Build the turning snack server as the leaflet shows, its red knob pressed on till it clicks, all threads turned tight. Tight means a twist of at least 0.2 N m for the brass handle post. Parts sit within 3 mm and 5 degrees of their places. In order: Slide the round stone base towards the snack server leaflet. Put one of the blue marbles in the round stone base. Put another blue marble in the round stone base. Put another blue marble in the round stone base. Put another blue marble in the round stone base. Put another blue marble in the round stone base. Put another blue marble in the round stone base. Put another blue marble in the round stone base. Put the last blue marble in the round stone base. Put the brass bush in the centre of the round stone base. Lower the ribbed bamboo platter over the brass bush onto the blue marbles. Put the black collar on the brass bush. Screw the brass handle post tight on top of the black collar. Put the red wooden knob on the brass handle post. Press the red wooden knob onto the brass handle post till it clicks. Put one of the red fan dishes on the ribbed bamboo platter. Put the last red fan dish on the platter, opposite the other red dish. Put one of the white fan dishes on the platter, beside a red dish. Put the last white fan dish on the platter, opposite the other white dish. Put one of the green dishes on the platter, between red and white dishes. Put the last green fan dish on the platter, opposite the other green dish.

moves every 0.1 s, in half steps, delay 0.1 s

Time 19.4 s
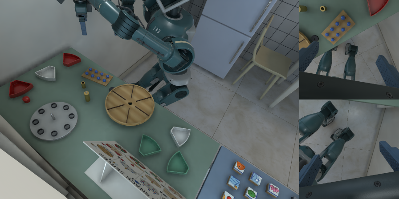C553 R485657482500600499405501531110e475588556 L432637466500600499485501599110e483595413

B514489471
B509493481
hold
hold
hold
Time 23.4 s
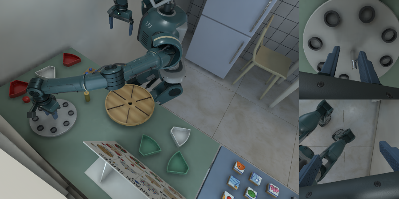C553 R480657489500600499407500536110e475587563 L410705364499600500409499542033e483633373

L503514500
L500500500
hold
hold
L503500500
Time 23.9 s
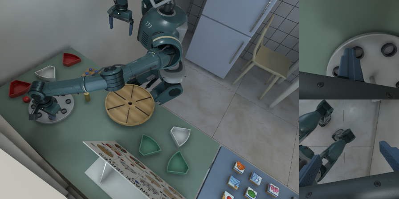C553 R480657489500600499407500536110e475587563 L410707364500600500409500542000e482634373

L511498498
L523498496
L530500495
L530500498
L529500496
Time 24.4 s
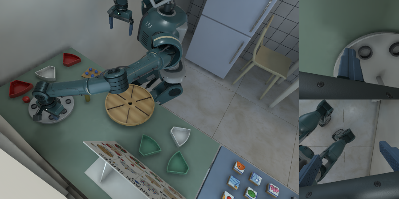C553 R480657489500600499407500536110e475587563 L416706363500600500409500542000e488632368

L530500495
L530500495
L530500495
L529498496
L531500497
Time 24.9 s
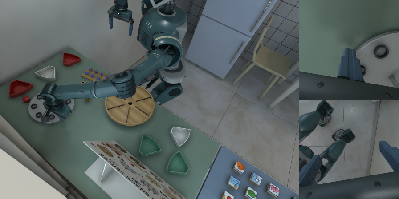C553 R480657489500600499407500536110e475587563 L423706362500600500409500542000e496630362

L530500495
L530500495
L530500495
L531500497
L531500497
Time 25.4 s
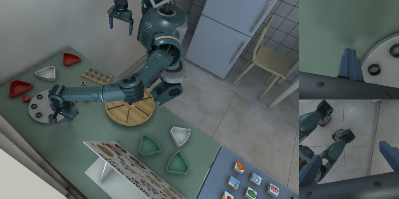C553 R480657489500600499407500536110e475587563 L432706361500600500409500542000e504630358

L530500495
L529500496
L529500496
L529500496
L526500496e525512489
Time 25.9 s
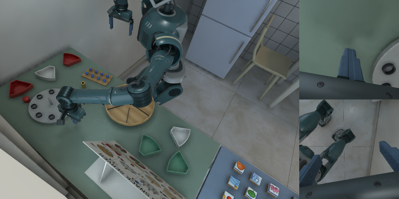C553 R480657489500600499407500536110e475587563 L439707360500600500409500542000e511631354

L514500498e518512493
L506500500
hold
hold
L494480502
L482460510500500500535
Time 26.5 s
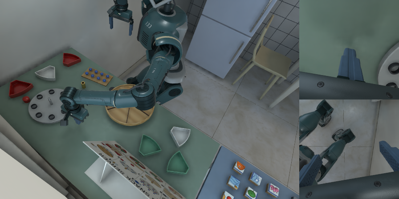C553 R480657489500600499407500536110e475588563 L441706360500600500409500542000e514632353

L455450528
L430452545
L412460557499500498500
L403468562
L402472564
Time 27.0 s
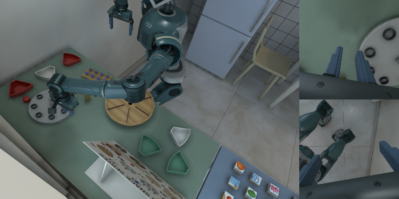C553 R480657489500600500407500536110e475587563 L423694372501600500409501542035e496627363

L403474562e409490576
L409484560e415498582
L417498553e424510584
L442516537
L472526516
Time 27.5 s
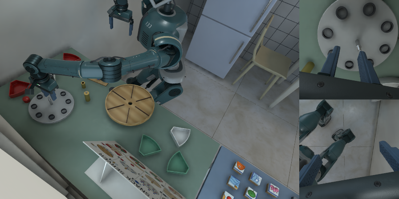C553 R480657489500600500407500536110e475587563 L402690386501600500409501542035e475628383

L491520502
hold
hold
hold
hold
hold
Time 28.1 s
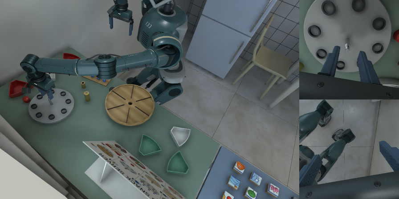C553 R480657489500600499407500536110e475588563 L400694387500600500409500542035e474630384

hold
L500500497
hold
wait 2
L502516499
L505532496
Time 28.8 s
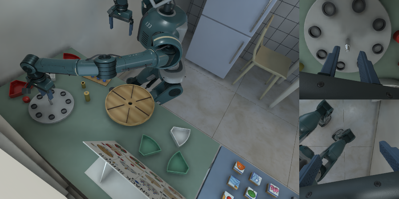C553 R480657489500600499407500536110e475588563 L400696386500600500409500542035e474630384

L505544496
L502546499
L501542502
L498534501500500500465
L500518500
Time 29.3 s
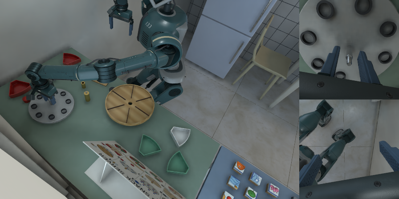C553 R480657489500600499407500536110e475588563 L400706386500600500409500542030e474636384

L500506500
hold
hold
hold
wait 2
L515500490
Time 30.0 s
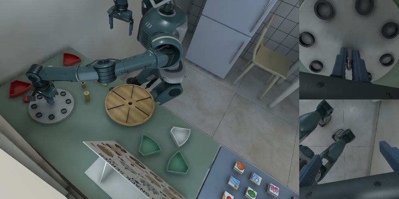C553 R480657489500600499407500536110e475588563 L400706386500600500409501542012e474636384

L529500478
L542500469
L548498461
L548498461
L545496464
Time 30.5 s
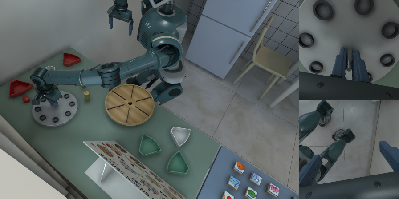C553 R480657489500600499407501536110e475588563 L409707380500600500409500542012e481634375

L545496466
L545494466
L546494468
L546492468
L543492471
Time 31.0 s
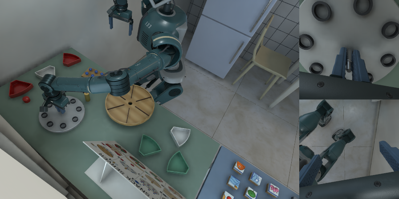C553 R480657489500600499407501536110e475588563 L420707372500600500409500542012e491633365

L542492472
L542490475
L542490475e540490476
L540490476
L539490477
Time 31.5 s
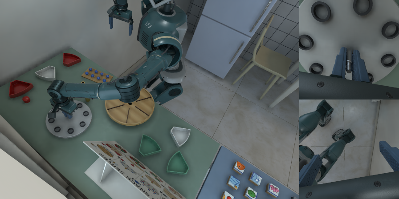C553 R480657489500600499407501536110e475587563 L429708367500600500409500542012e500632359

L539488477
L541488477
L541488477
L538488480
L535488483
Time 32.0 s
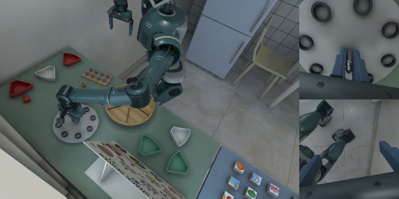C553 R480657489500600500407501536110e475587563 L439708361500600500409500542012e511632354

L531488484
L519488491
hold
hold
hold
L501498502
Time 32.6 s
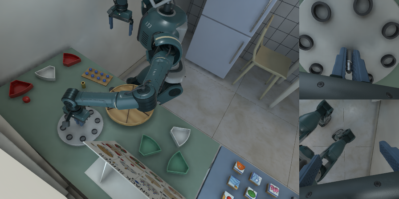C553 R480657489500600500407500536110e475587563 L443708359501600500409501542012e515633353

hold
hold
hold
L500500500
hold
hold
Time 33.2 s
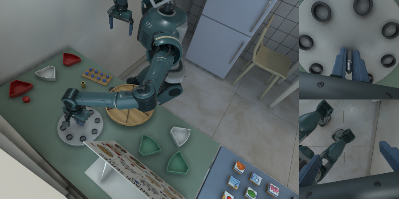C553 R480657489500600499407500536110e475587563 L443708359501600500409501542012e515633353

hold
L500500500500500500523
hold
hold
hold
hold
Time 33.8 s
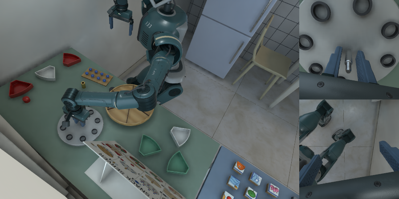C553 R480657489500600499407500536110e475587563 L443708359501600500409501542035e515633353

hold
L500494500
L500468500
L501438504
L506418522
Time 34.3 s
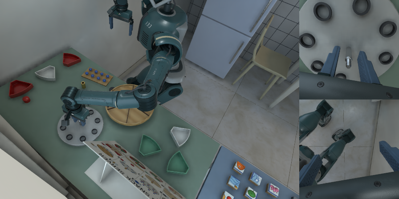C553 R480657489500600500407500536110e475587563 L443701359500600500409501542035e516632352

L511416543500500500496
L519440577
L525470605500500500500
L527492620e488488505
L529502623e477482510
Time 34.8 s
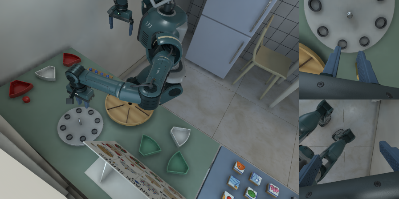C553 R480657489500600499407500536110e475587563 L449688384500600499409500542031e517629352

L528506621e466482513
L528506621e459480517
L529506623
L529506623
L528506621
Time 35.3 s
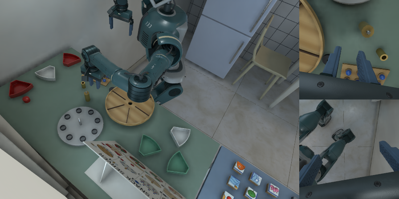C553 R480657489500600500407500536110e475587563 L457690416500600499409500542031e505623358

L527508617503500500500e429478546
L525520608e428482551
L521534588e434494552
L513542552
L504540520
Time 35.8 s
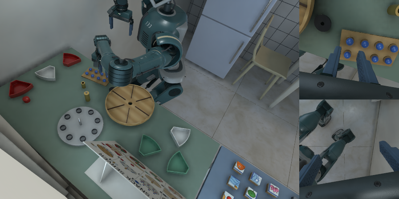C553 R480657489500600500407500536110e475587563 L461696437499600500409500542031e488621370

L500524503
hold
hold
L499504498
L496524493500500497500
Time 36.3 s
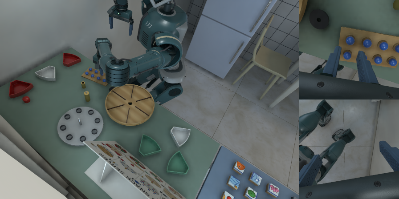C553 R480657489500600499407500536110e475587563 L461700438499600500409499542031e487622371

L493544485
L494554487
L496548495500500500484
L500528500
hold
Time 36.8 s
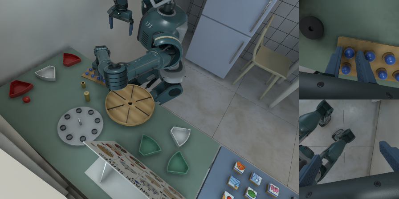C553 R480657489500600499407500536110e475587563 L460711436501600500409501542019e485628371

hold
L500496500
L499474498
L498448491e518472490
L495428457e549466465
L493426419500500500500e579478445
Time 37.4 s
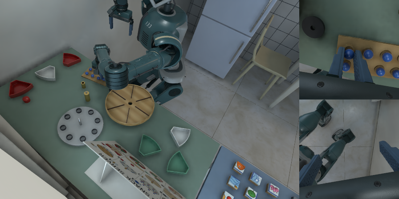C553 R480657489500600499407500536110e475587563 L460701432500600500409500542019e490624367

L488446389e595500436
L485470373e596514443
L486486364e591524453
L485492363e582526463
L483492361e571526473
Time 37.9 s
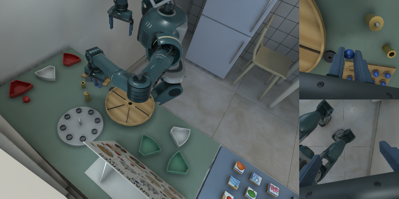C553 R480657489500600499407500536110e475587563 L457693403501600501409500542019e515627353

L483494361e558522482
L485494363
L485494363497500503500
L483492361
L485494363497500500500
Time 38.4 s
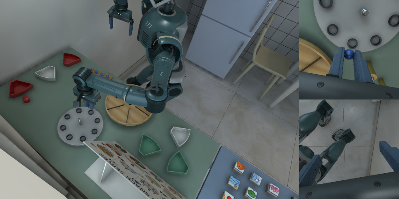C553 R480657489500600499407500536110e475587563 L453690363500600501409499542019e526633350

L485506370
L486522386
L490536427e483494504
L492542467e489500502
L495528491e496504501
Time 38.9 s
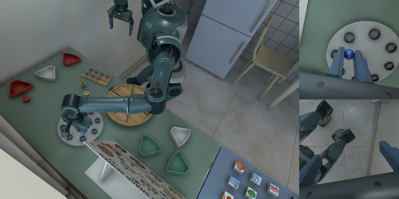C553 R480657489500600500407500536110e475587563 L450695340501600501409500542019e524633350

Le500504500
L500502500
hold
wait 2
L498502501
hold
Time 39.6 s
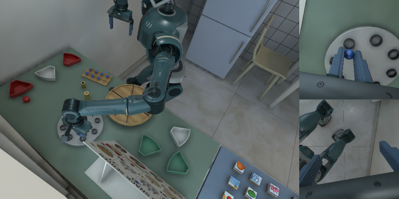C553 R480657489500600499407500536110e475587563 L450698340501600500409500542019e523633350

hold
hold
L500520500
L501540502
L501548502
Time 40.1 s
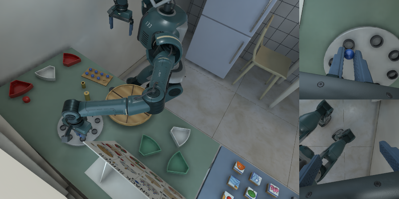C553 R480657489500600499407500536110e475587563 L450702340501600500409501542019e523634350

L498540501500500500512
L498522501
hold
L500500500
L500496500
L501476502
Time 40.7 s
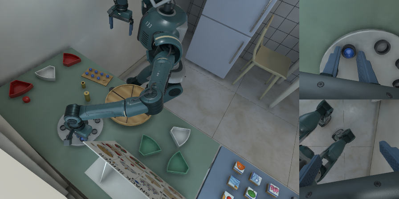C553 R480657489500600499407500536110e475587563 L450708340501600500409501542031e522635351

L502452509
L513438539
L523438573
L531454600
L536474615
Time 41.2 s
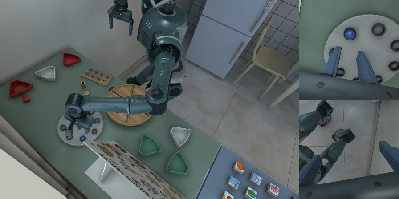C553 R480657489500600499407500536110e475587563 L453695351500600500409500542031e529634349

L536490625
L532496626e500490503
L525500627
L515498627
L506500629
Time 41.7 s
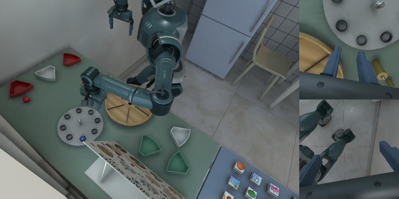C553 R480657489500600500407500536110e475587563 L461692386500600499409500542031e526632350

L496500630
L484498628e401458535
L475498627e392456549
L469498627e389462561
L467502624e391470573
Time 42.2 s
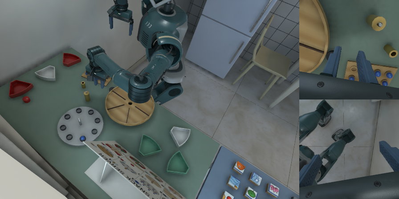C553 R480657489500600500407500536110e475587563 L458692416500600499409501542031e500622361

L468514612e402484574
L470528597e418498568
L480540560503500500500e449510544
L491542523
L498526504
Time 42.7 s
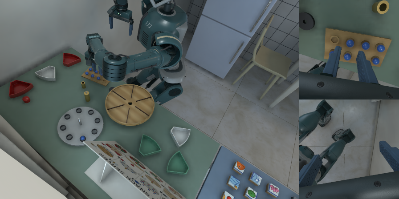C553 R480657489500600500407500536110e475587563 L451699439500600500409501542031e483622375

L498510501
hold
hold
L500522497
L502544499
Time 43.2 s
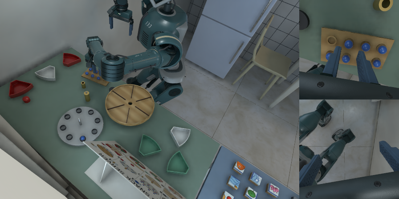C553 R480657489500600499407500536110e475587563 L451702440500600500409500542031e482623376

L500552500
L500544500500500500484
L500526500
hold
hold
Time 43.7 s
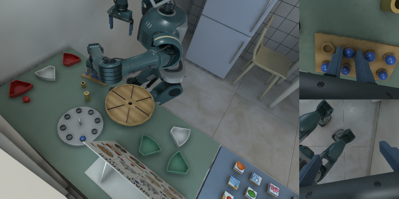C553 R480657489500600499407500536110e475587563 L451711439500600500409500542019e480628376

L500496500
L499474498
L498446494
L486420472
L473412444e543462468
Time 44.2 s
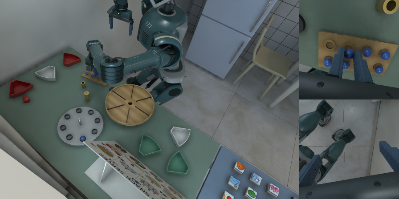C553 R480657489500600499407500536110e475587563 L450700437500600500409500542019e483624374

L457430413500500500500
L447458393
L443482382
L444494377
L453500372e532512475
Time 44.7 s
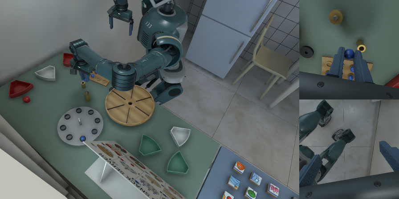C553 R480657489500600499407500536110e475587563 L437690410501600501409500542019e495623364

L461502370e533510477
L473502368e531512478
L484504366e530516479
L496502364498500501500e533514480
L506502366e530512482
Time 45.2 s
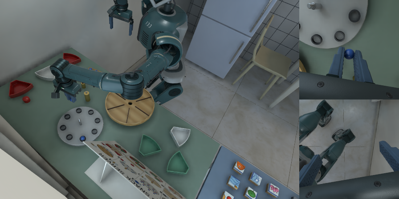C553 R480657489500600499407500536110e475587563 L431690371500600501409500541019e503627358

L511500366e527512485
L514508369e518512490
L514534388
L511560411
L507566449
